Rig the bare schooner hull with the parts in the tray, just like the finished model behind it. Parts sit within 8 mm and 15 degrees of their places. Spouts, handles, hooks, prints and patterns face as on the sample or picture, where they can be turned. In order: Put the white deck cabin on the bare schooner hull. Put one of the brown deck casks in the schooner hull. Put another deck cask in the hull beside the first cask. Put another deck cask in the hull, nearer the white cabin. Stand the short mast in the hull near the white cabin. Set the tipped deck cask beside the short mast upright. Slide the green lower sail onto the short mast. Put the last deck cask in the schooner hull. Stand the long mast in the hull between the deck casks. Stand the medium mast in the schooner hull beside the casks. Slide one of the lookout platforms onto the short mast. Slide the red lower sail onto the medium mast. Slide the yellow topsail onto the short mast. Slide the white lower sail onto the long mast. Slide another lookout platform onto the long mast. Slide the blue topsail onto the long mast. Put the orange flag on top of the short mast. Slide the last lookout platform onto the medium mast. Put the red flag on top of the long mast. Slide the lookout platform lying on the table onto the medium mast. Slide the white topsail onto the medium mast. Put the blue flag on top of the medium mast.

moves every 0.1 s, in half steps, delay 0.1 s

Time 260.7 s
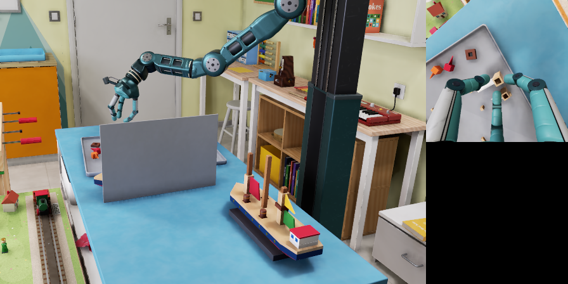C520 R414630679472596501565518574032t500476652i521512652m479512653e505572676

R500534498
R500528500
R500518500
R500508500
hold
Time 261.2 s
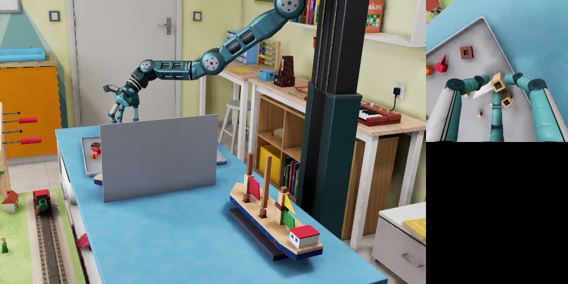C520 R414637679473596501565518574032t500476652i521512652m479512653e504571676

hold
R500500500
hold
Rt500505500i496498500m505497500
hold
Rt500505500i496498500m505497500
Rt500505500i496498500m505497500
Rt500501500i499500500m502499499
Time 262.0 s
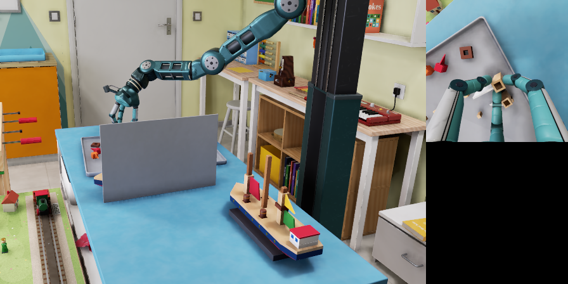C520 R414637679472596501565518574023t500481653i518510653m483510653e504571676

Rt500504498i494497497m507496496
Rt500508495i489494494m512493493
Rt500511494i486492492m514492492
R500496500
R498490502t500510496i488493494
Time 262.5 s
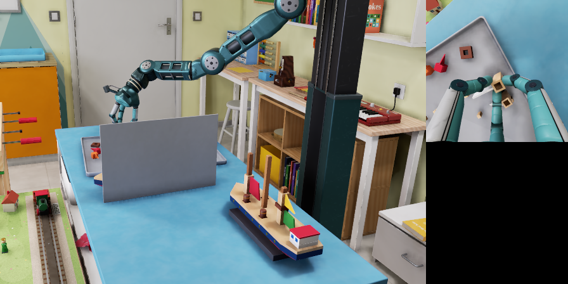C520 R414637679473596501565518574020t500482652i516509652m485509652e504571676

R500480502504496501500
R504468499511492504500
R509464494520484509500
R514466489529476513500
R515464481538468522500t500509496i490494495m510494495
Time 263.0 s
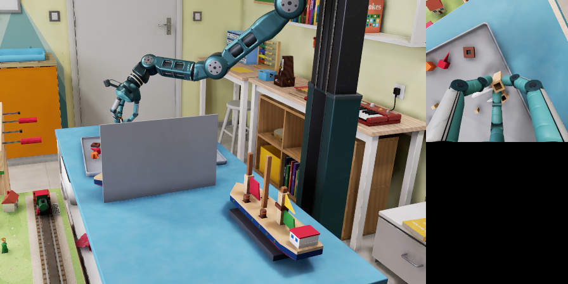C520 R415630679468594508558513581019t500481652i516509652m485508652e507575675

R508456474544460529500t500508497i493495497m507496497
R504448467548452532500t500508496i492495496m508495496
R505444459551448534500i493495497m507495497
R509444450552446531500i493495496
R514444441552444529500t500509496i492494496m508494496
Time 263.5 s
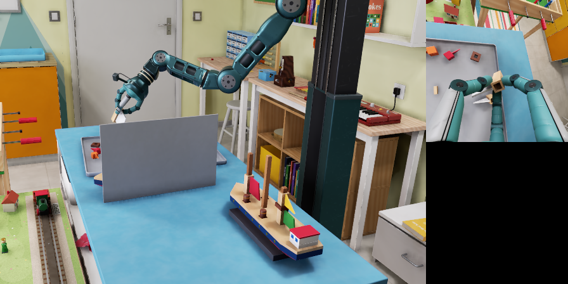C520 R416618671438575525521486597020t500481652i516509652m485509652e519586667

R520444431551444525500i492494496m508495496
R527446424551444523500t500510496i491493495m509494495
R529446415551442523500t500511495i490493494m510493494
R535450410549440524500i489492494m511493494
R539454403549440522500i490492494m511493494
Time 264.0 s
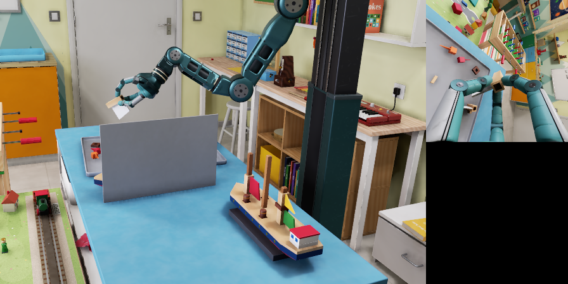C520 R422602652413547514482444581019t500481652i516509651m485508652e528592660

R547456398549440522500i490492495m510493495
R552458393547438522500i490492495m510493495
R557460390545438522500t500512495i490492495m510492495
R561462387543438525500i490492494m510492494
R565464387541438525500i490492494m510492494
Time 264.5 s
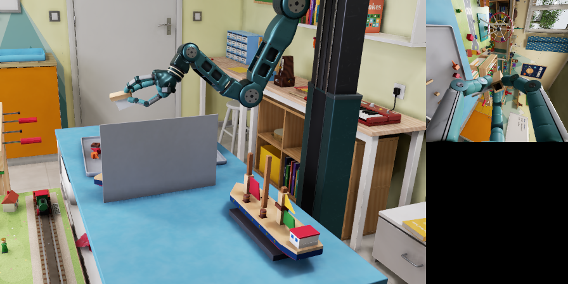C520 R435591624407530480465413534019t500481652i516509652m486508652e535595654

R570466390539438525500t500509496i492493496m508493496
R572468392537440526500i494493496m506494496
R574468393536440528500i495494496m505494497
R578470394534442528500i494493496m506494497
R581470396532442529500i494493497m506494497
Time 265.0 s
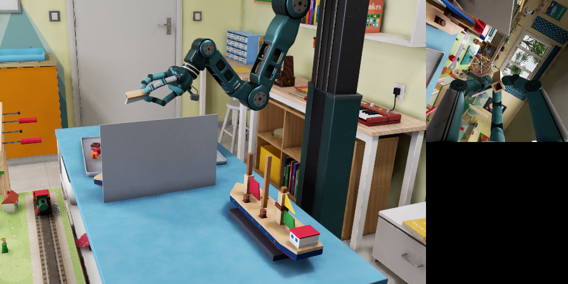C520 R454582594422523441482403486019t500481652i516509651m485509652e540596648

R585470397530440531500i494493497m506494497
R588472401528440533500i494493497m506494497
R590474404527442536500i494493496m506494496
R594474404527442538500i494493496m506494496
R595472408528440540500i494493496m506494496
